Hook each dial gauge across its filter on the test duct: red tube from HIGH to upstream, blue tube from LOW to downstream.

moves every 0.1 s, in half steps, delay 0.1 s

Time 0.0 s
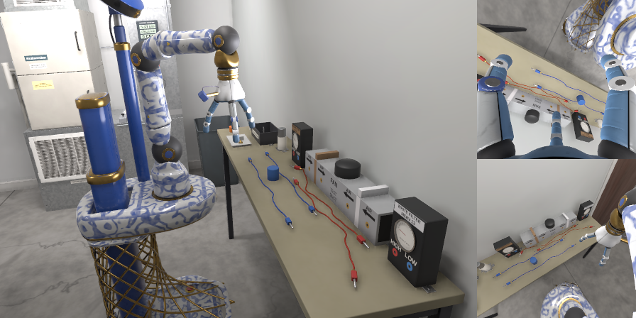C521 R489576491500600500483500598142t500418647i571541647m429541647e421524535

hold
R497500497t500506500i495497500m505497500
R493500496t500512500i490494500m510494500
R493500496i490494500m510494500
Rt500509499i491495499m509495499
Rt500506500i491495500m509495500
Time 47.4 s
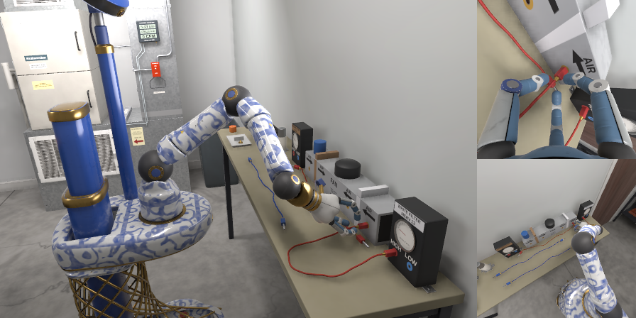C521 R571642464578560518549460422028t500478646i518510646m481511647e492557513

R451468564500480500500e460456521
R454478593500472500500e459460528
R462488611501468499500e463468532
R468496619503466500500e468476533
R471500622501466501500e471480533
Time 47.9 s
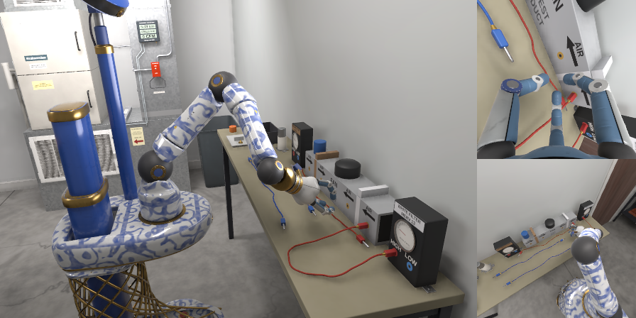C521 R559637489572559536565460436028t500478646i518510646m481511647e482548521

R473500623500466500500e470482530
R473500623501466499500e472486531
R471500622503466500500e473490530
R471500622503466500500e475492528
R474500622503466500500e477494528
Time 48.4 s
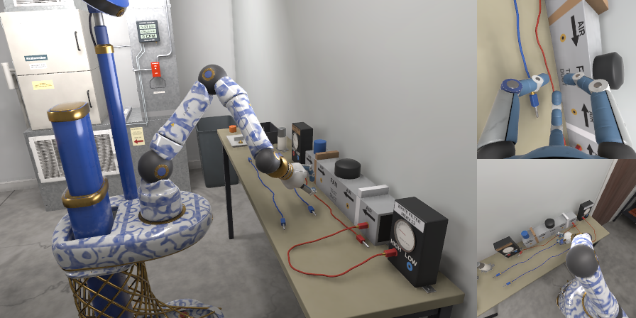C521 R552637520559559555580459456028t500478646i518510646m481511647e475544528

R473500620503466500500e480496528
R474500619501466499500e480498528
R473500620501466499500e482502529
R473500620503466500500e483504531
R474498619501468501500e488508532
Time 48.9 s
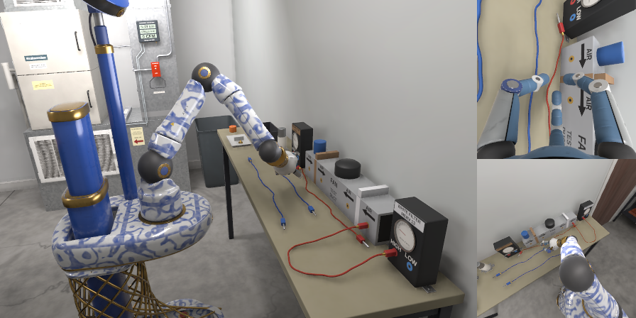C521 R544637554540557572590459483028t500478646i518510646m481511647e469543536

R475498620501468501500e489510533
R474500622501468499500e493514532
R474502619501468499500e495518533
R474500619503468500500e498524536
R474500622503466500500e502528537
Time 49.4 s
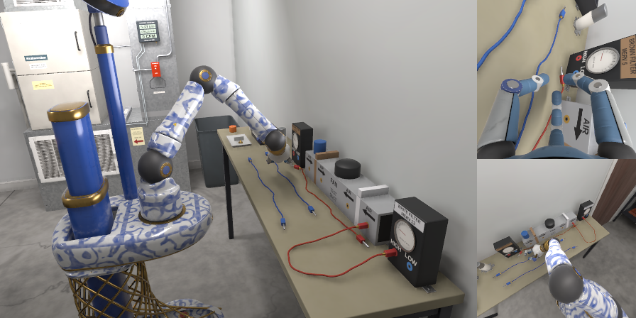C521 R535637591513557581590459514028t500478646i518510646m481511647e466548547

R474498622503466500500e503532538
R474502622503468500500e506538541
R477508619503470500500e512546540
R481518617503470500500e518558540
R486528608503472500500e523570540
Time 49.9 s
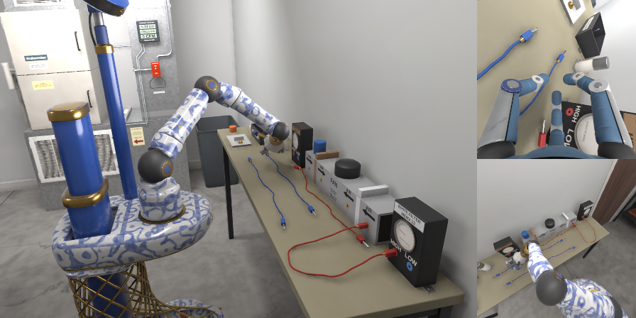C521 R527639625487555582582459540028t500478646i518510646m481511647e468560558

R490534585501480499500
R495532563501488499500
R498526541
R501522525503498500500
R502512513
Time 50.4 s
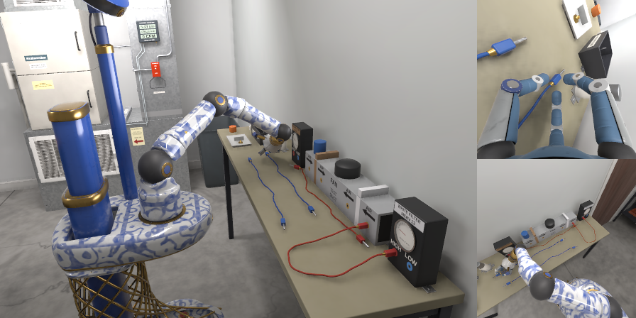C521 R525646641478555581577459549028t500478646i518510646m481511647e472572564

hold
R500500500500502500500
hold
hold
R501498499
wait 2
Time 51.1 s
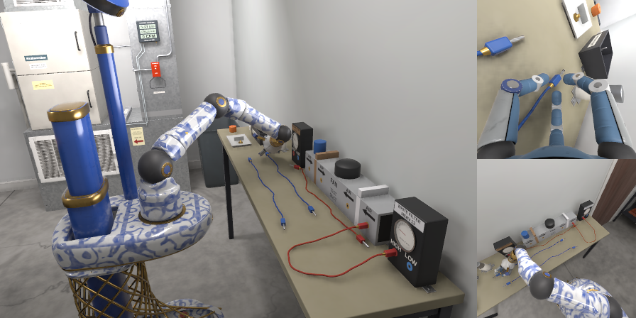C521 R526647642478554581577459549028t500478646i518510646m481511647e473573564

R504502514500504500500
R506506529500508500500
R506510532500510500500
R506514527500510497500
R502518518
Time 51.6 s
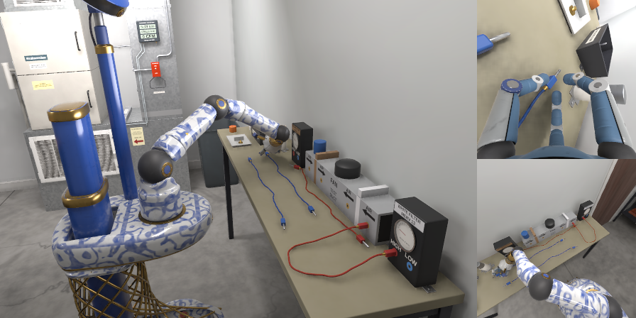C521 R527649647483555582580459544028t500478646i518510646m481511647e472575566

R501518511500502500500
R500514506
R500512503
hold
R500502500
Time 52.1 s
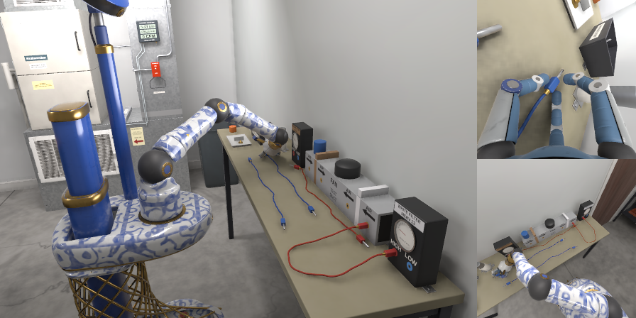C521 R527653650484555582580458543027t500479646i518510646m481511647e473579567

Rt500502500i498499500m502498500
Rt500504500i497498500m504497500
Ri496498500
Rt500504500i496498500m504497500
Rt500504500i496498500m504497500
Rt500502500i499499500m502499500
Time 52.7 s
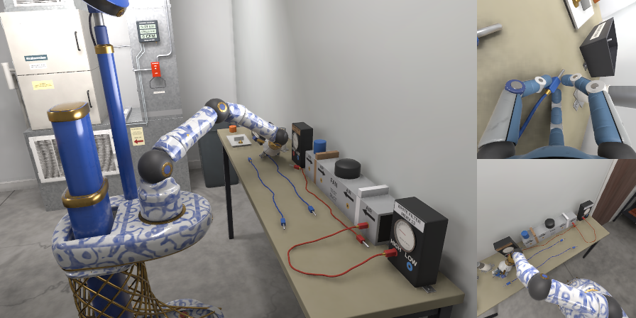C521 R527653650484555582580458543018t500483646i515508646m485509647e473579567

Rt500505497i493496496m508495495
Rt500511494i486492491m516491490
Rt500515491i481489487m521487486
Ri486492491m517487488
Rt500515493i491495495m516486489
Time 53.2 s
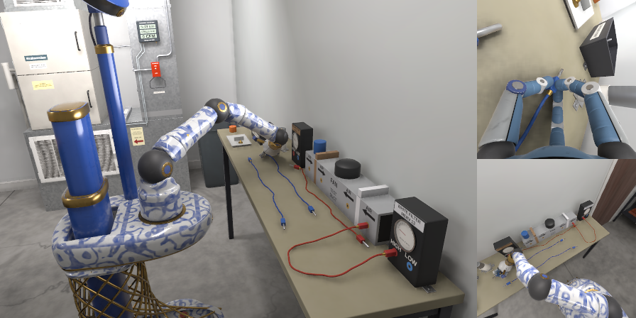C521 R527653650484555582580458543006t500486645i505503641m490509645e473579567

Rt500509496i497499499m510489493
Rm510488493
R500498500
R501486499
R500470497500504500500
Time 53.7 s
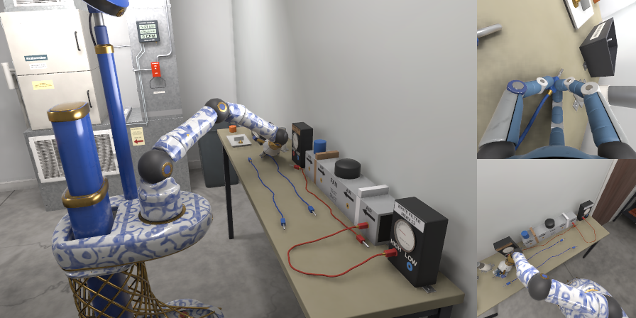C521 R527653650484555582580458543007t500486645i504503641m489509646e473579567

R498456490500516500500m510487492
R499450483501530499500
R497450473501542499500
R497456465500550500500t500512494i496497497m512485490e428420487
R496466456500554500500t500513493i494496496m514484489e427430486
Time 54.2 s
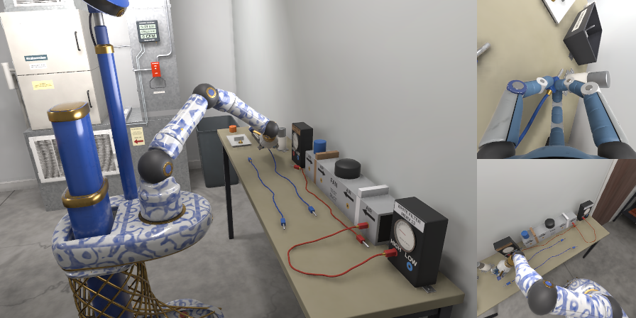C521 R528641645506554584588458521007t500486645i504503641m489508646e464564565

R496478451500554500500t500515492i492495495m516483487e432440482
R496488445500552500500m516483487e434452487
R496494445499552499500i493496496m516483487e433466494
R497498446499554499500i494496496m516483487e428480503
R497500446499554501500e422496516
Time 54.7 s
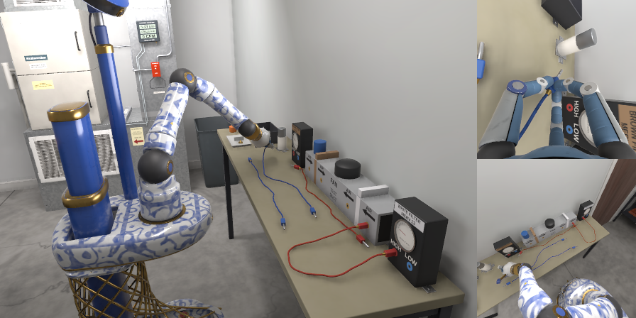C521 R528637631545554571587458476006t500486645i503502641m488507646e445549561

R499504448500554500500e416510527
R500506449499554499500e414526536
R503510449499554499500i495497497m516482487
R503512452500554497500
R505516453500554497500
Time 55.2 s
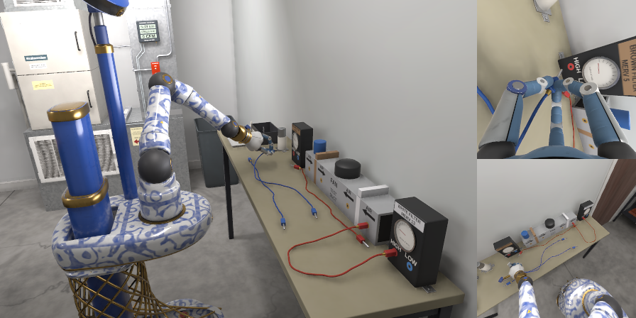C521 R528639615573555540566458437006t500486645i503502641m488507646e424552568

R505518459500548497500t499516491m516482486
R505518467501532499500
R506516476500516497500
R505510486t499516491i496498497m516481486
R501502496499502499500
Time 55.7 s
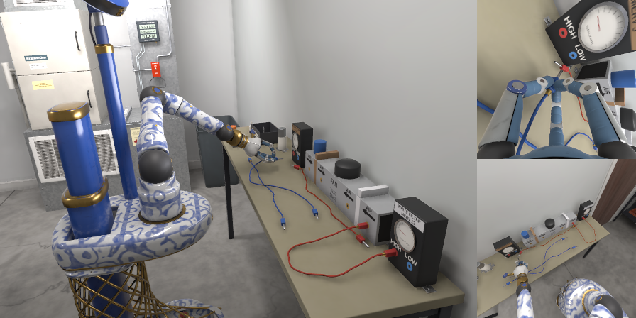C521 R530644604582555516544458421006t500486645i503502641m488507646e412565576

R500498500500502500500
Rt499516491i497498498
hold
hold
R500500500
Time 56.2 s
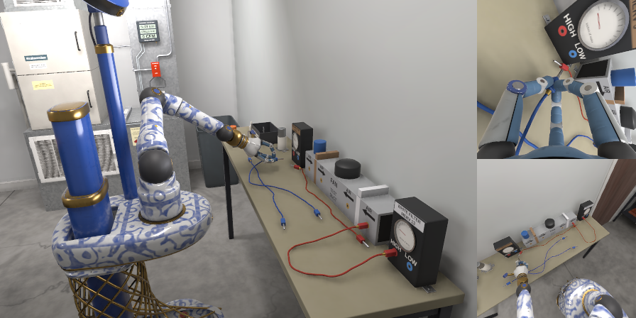C521 R530644604582554516543458420006t500486645i503502641m488507646e411566576

Rt499515491i498498499m515481486
hold
hold
R520502505500500497500t499516491i498499499
R540506509503500494500
R547508510501500493500
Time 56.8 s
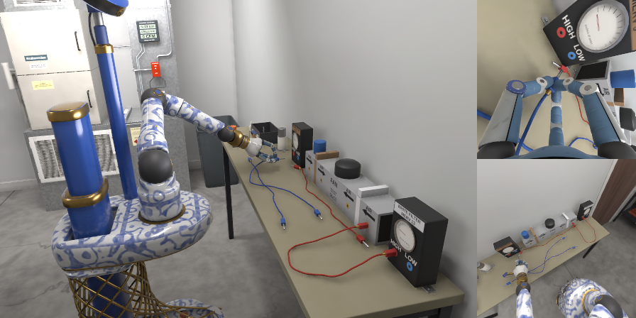C521 R533644605583553516542457420006t500485645i503502641m488506645e412568577

R546506509501500493500
R540504509503500494500
R534502507501500496500t499516491i499499499
R527500506t499516491
R521500503t499516491
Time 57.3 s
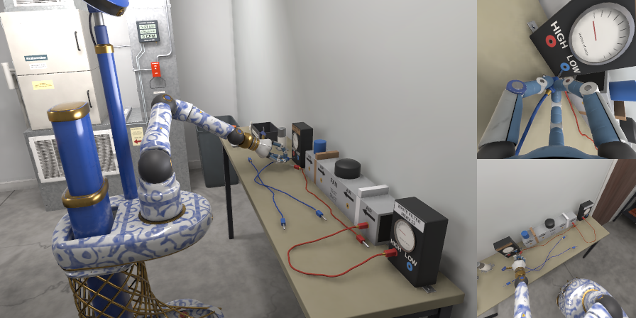C521 R544646607586549516540456419006t500485645i503502641m488506645e420575582

R519498503t499516492i499499500
R514498502t499516492
Rt499516492i500499500
R503500500t499516492
Rt499516491
